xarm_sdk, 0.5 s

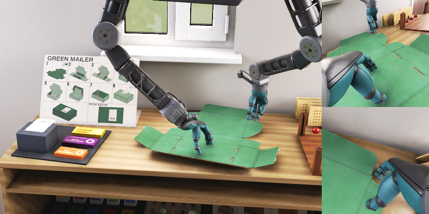R 267 -176 42, -45 13 -88, 87 -17 -47, 68, tips 15 6 124, 23 88 125, 6 88 125, -10 40 66. L -11 -40 19, -3 -34 -94, -98 19 -4, 73, tips 15 -3 125, 24 -90 126, 6 -91 125, -10 -40 66. Base. Camera -1631 -410 867, 88 30 -38, 32 -95 1
right.set_servo_cartesian([266.6, -176.3, 41.6, -152.2, -1.9, 77.7])
right.set_gripper_position(601)
right.move_thumb(14.7, 5.5, 124.3)
right.move_index(23.4, 88.3, 125.2)
right.move_middle(6.1, 88.4, 125.2)
right.move_ring(-10.1, 40.3, 65.8)
left.set_servo_cartesian([-10.6, -40.0, 19.3, -177.6, -20.1, -101.7])
left.set_gripper_position(643)
left.move_thumb(15.5, -2.9, 124.9)
left.move_index(23.7, -90.3, 125.6)
left.move_middle(6.3, -90.7, 125.1)
left.move_ring(-9.8, -40.3, 66.4)
base.move(0.0, 0.0, 0.0)

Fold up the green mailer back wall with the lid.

right.set_servo_cartesian([235.0, -178.3, 49.1, -151.1, -2.7, 79.1])
right.move_thumb(14.8, 5.4, 124.3)
right.move_index(23.4, 88.1, 125.3)
right.move_middle(6.1, 88.7, 125.2)
right.move_ring(-10.1, 40.3, 65.9)
left.set_servo_cartesian([-11.6, -39.4, 12.3, -178.1, -20.0, -101.0])
left.move_thumb(13.9, -3.6, 125.2)
left.move_index(23.7, -90.5, 125.6)
left.move_middle(6.3, -91.3, 125.3)
left.move_ring(-9.7, -40.6, 65.9)
base.move(0.0, -0.1, 0.0)
